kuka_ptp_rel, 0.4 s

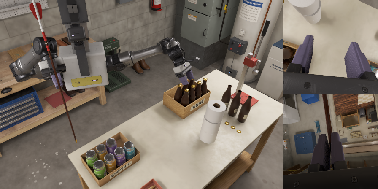R joints 124 14 -73 54 -101 86 -151, 645 -83 688, 74 19 -64, -24 97 0, 7. L joints -19 107 43 97 81 -89 -128, 480 575 472, 47 36 -81, 61 -79 0, 54. Torso joints 574. Base. Camera 1454 73 1264, -74 18 -65, 24 97 -1

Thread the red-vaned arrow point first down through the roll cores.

R: PTP_REL {A1 -0.02, A2 -0.01, A3 0.01, A4 0.05, A5 0.01, A6 -0.01, A7 0.09}
R: GRIP(0.1)
L: PTP_REL {A1 0.04, A2 -0.01, A3 0.00, A4 -0.08, A5 -0.03, A6 -0.03, A7 -0.12}
SET_base({forward 37.4, left 17.5, turn_left 9.79})
